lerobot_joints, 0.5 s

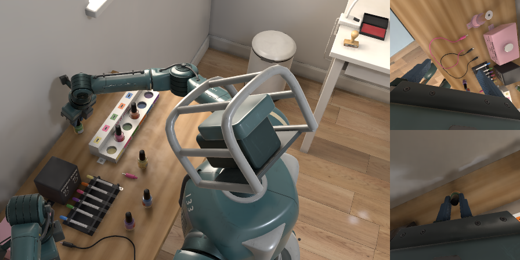R joints 72 34 -74 67 62 -77 46, 635 -265 61, 29 -7 -95, -23 -97 0, 19. L joints 110 57 -92 116 -73 98 -74, 389 227 244, -1 -1 -100, 71 -70 0, 110. Torso joints 365. Base. Camera -20 518 1234, 19 -60 -78, -94 -35 5
{"right_j1.pos": 72.5, "right_j2.pos": 34.1, "right_j3.pos": -73.8, "right_j4.pos": 66.8, "right_j5.pos": 62.0, "right_j6.pos": -77.5, "right_j7.pos": 45.6, "right_grip.pos": 18, "left_j1.pos": 109.9, "left_j2.pos": 56.5, "left_j3.pos": -92.0, "left_j4.pos": 115.9, "left_j5.pos": -73.2, "left_j6.pos": 98.2, "left_j7.pos": -74.0, "left_grip.pos": 100, "t1.pos": 365.5, "forward.pos": 0.0, "left.pos": 0.0, "turn_left.pos": 0.0}

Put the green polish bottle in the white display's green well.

{"right_j1.pos": 73.8, "right_j2.pos": 35.2, "right_j3.pos": -73.0, "right_j4.pos": 68.6, "right_j5.pos": 63.0, "right_j6.pos": -79.1, "right_j7.pos": 43.3, "right_grip.pos": 0, "left_j1.pos": 109.9, "left_j2.pos": 56.5, "left_j3.pos": -92.0, "left_j4.pos": 115.9, "left_j5.pos": -73.2, "left_j6.pos": 98.2, "left_j7.pos": -74.0, "left_grip.pos": 100, "t1.pos": 365.5, "forward.pos": 0.0, "left.pos": 0.0, "turn_left.pos": 0.0}
